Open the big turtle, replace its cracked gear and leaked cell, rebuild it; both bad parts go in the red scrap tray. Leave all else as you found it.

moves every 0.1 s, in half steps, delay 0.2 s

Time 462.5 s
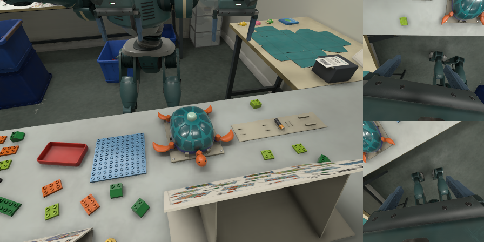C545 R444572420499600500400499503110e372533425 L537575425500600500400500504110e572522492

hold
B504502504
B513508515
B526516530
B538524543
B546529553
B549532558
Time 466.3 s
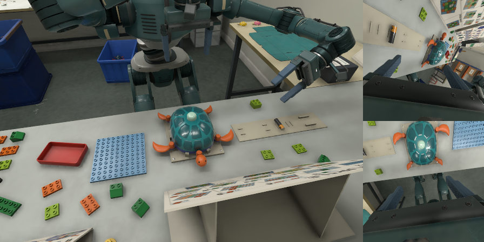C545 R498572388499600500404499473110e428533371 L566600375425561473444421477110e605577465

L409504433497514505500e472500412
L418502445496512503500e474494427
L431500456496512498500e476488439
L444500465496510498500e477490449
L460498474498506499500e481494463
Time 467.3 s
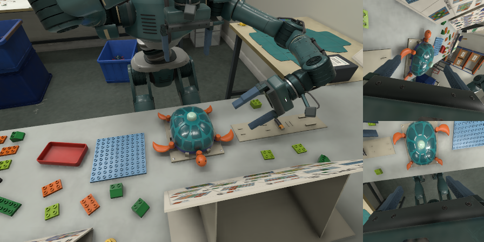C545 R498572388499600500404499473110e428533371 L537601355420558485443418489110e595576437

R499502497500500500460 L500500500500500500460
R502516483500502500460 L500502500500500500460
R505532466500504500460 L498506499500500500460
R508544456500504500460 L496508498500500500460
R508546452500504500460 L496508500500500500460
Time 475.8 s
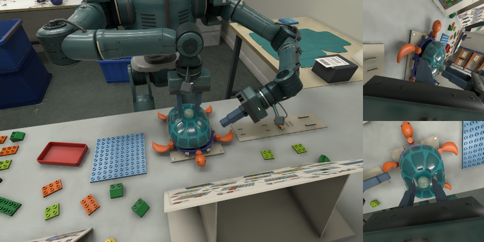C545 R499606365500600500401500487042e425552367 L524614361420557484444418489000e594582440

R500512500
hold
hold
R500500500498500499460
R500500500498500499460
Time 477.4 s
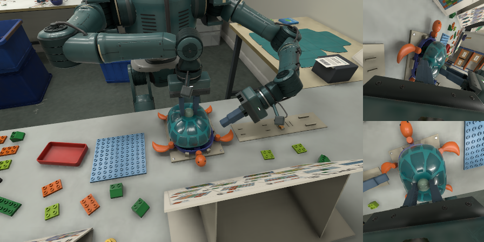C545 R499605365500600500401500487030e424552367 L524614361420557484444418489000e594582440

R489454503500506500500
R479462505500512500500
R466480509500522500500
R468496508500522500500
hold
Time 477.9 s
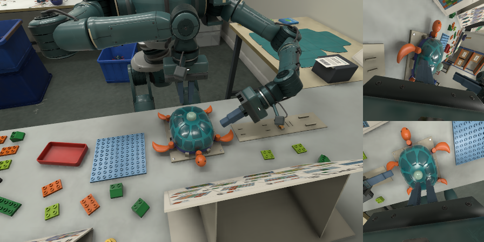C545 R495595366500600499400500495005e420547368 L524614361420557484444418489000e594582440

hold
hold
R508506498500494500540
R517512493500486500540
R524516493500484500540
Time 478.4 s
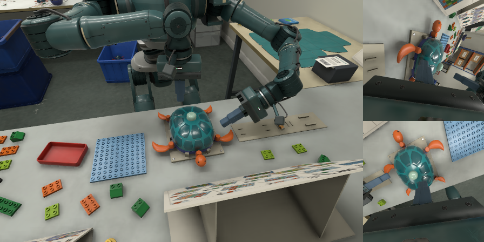C545 R494596366500600500400500498005e419547368 L524614361420557484444418489000e594582440

R524516493500484500532
R521516495500482500500
R519518494500484500500
R516522495500488500500
R511524497500494500500
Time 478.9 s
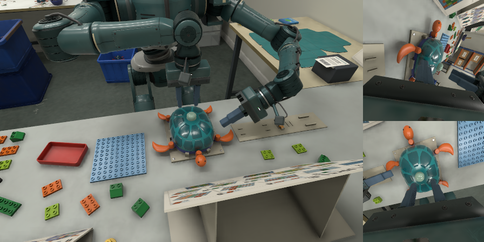C545 R499600364500600500401500484042e425549368 L524614361420557484444418489000e594582440

R505522498
R503516499
R500508500500500500500
hold
hold
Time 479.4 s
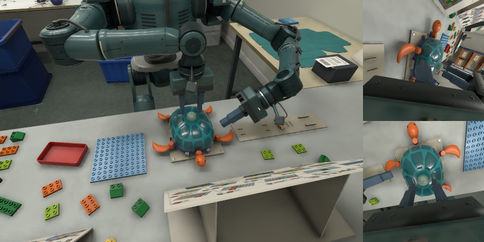C545 R501605364500600500402500481042e426552368 L524614361420557484444418489000e594582440

R501512498500496500500
R503524499500494500500
R503528499
R500524500500498500500
R500514500
hold
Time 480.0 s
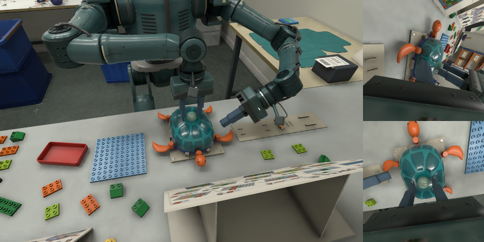C545 R501609364500600500402500478042e426555367 L524614361420557484444418489000e594582440

hold
R500500500500500500460
R500500500500500500460
R500500500500500500463
hold
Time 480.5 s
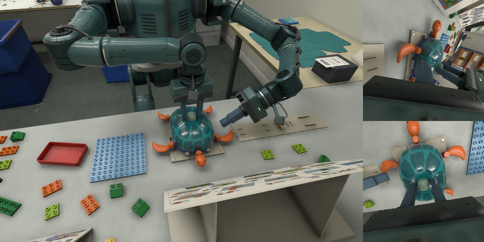C545 R501610364500600500403500478030e426555367 L524614361420557484444418489000e594582440

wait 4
R500494500
R500488500
R500484500
R500484500
R500482500
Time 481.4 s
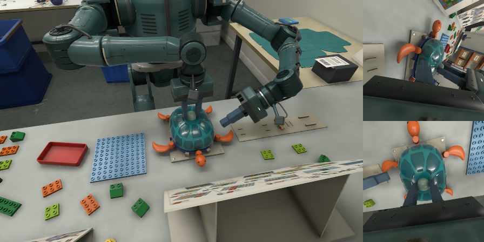C545 R501609364500600500403500478029e426554367 L524614361420557484444418489000e594582440

R500484500
R500490500
hold
hold
hold
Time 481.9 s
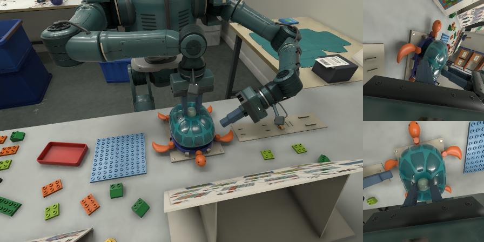C545 R501605364500600500403500478029e426552367 L524614361420557484444418489000e594582440

R500488500
R500476500
R500468500
R499466502
R495464502500502500500
R486468504500508500500
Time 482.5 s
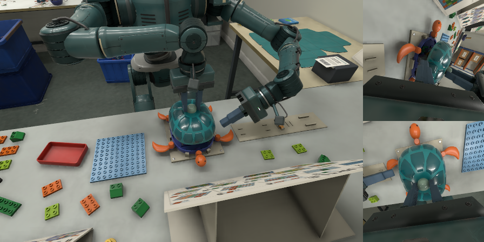C545 R501601364500600500403500478029e427550368 L524614361420557484444418489000e594582440

R473480508500518500500
R460492510500530500500
R450500512500536500500
R448506513500538500500
R447508515502538501500
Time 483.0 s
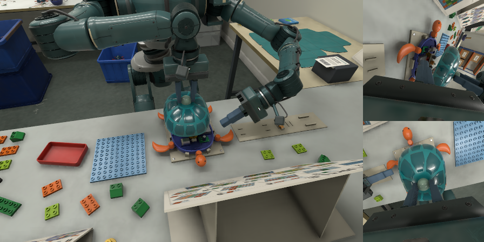C545 R493595366500600500400500497029e418547368 L524614361420557484444418489000e594582440

R447508515502538501500
R447508515502538501500
R447508515499538502500
R447508515499538502500
R447510515500538500500
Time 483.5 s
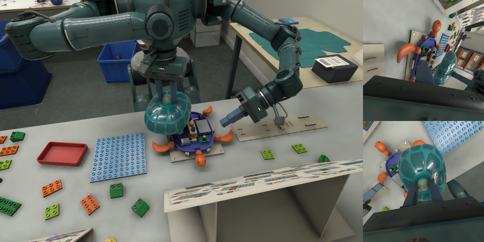C545 R480597370500600500404500529029e404548369 L524614361420557484444418489000e594582440

R447512515502538501500e446500516
R448512513502538501500e449498518
R448512513500538500500
R447512515500538500500
R447512515500538500500
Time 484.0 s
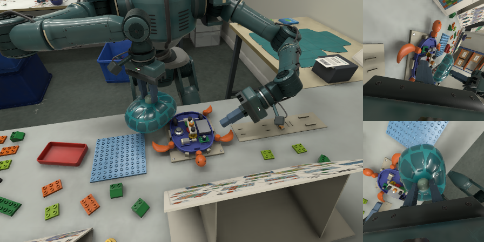C545 R466600373500600500420500561029e390549374 L524614361420557484444418489000e594582440

R448512513500538500500
R448514513500538500500
R449514515502538501500
R451512515502538501500
R457512513500538500500
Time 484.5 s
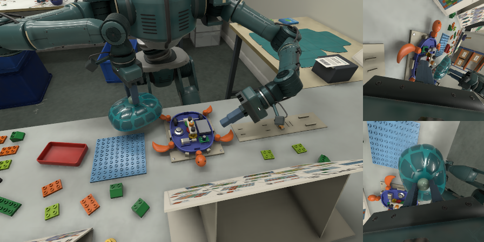C545 R452603377500600500446500584029e376551382 L524614361420557484444418489000e594582440

R460514510500532500500
R463516510499526502500
R469522506499522502500
R477530506502520501500
R486538504
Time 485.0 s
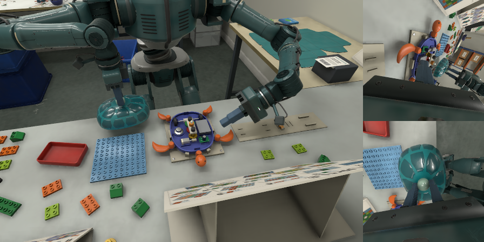C545 R441608381500600500476500597029e366554390 L524614361420557484444418489000e594582440

R495542502500504500500
R500534500
R500524500500500500515
R501510498500500500513
R500504500
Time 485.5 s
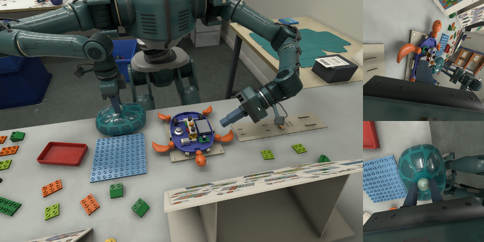C545 R439617381499600500481500598029e365557391 L524614361420557484444418489000e594582440

hold
R500500500
Re498492499
hold
hold
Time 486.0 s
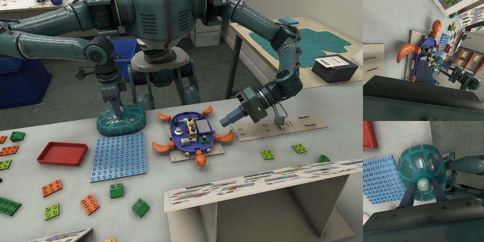C545 R439618381500600500481500598042e365557391 L524614361420557484444418489000e594582440

hold
R500484500 L484500509
R502468501500498500482 L465502518
R510460499498494499500 L456506522
R519462494500488500500 L455508521
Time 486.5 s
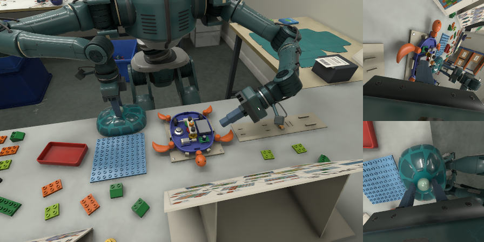C545 R439616381499600500481499598041e365556391 L522614362420557484444418489000e595582440

R533476490500478500500 L458512518
R542490489500468500500 L465514515
R548498487500464500500 L474516511
R551498486500464500500 L483516507
R551498485500464500500 L491510504
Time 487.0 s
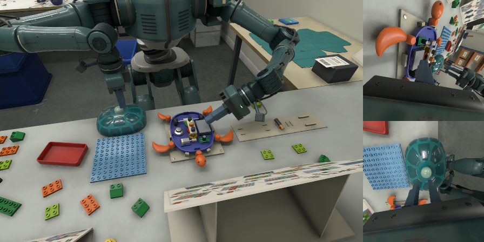C545 R446609379500600500463500593024e373554384 L511616367420557484444418489000e594584440

R551500486500464500500
R551500486500464500500
R551500486500464500500e548492474
R551500486500464500500
R551498486499464497500
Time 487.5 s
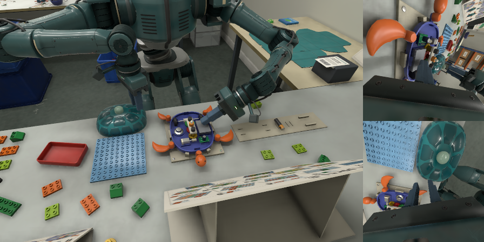C545 R460609375499600500434499575024e387553375 L510618368419557484444418489000e593585440

R551498486499464497500
R551498486500464500500
R551500486500464500500
R549500485500464500500
R549500485498464499500
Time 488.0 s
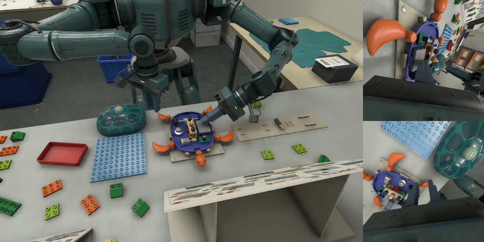C545 R475609371500600500411499546024e400553370 L510618368419557484444418489000e593585440

R551500486498464499500
R551500486500464500500
R551498486500464500500
R551498486500464500500
R550500488500464500500
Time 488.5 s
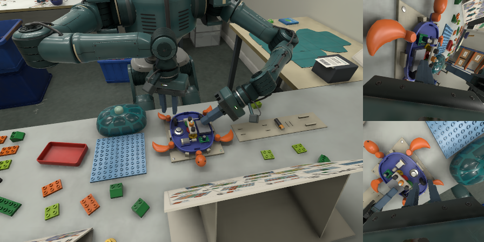C545 R487609367499600500402499518024e414553368 L510618368419557484444418489000e593585440

R548502487501464498500
R543506487499466497500
R535518489498476499500
R523530494498486499500
R511532497500494500500
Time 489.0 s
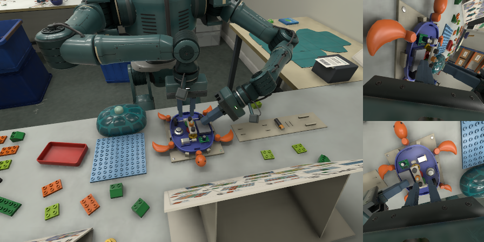C545 R499609364500600500401500485024e425554367 L510618368419557484444418489000e593585440

R504530497 L498500499
R500526500
R500522500498500499476 L500502500
R500514500 L500508500
R500506500 L498514499
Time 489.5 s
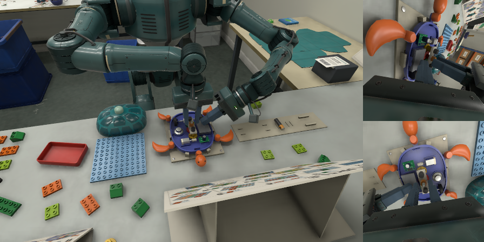C545 R501618363500600500402500481024e427558367 L510618368419557484444418489000e593585440

L498512499
hold
hold
hold
hold
R500496500
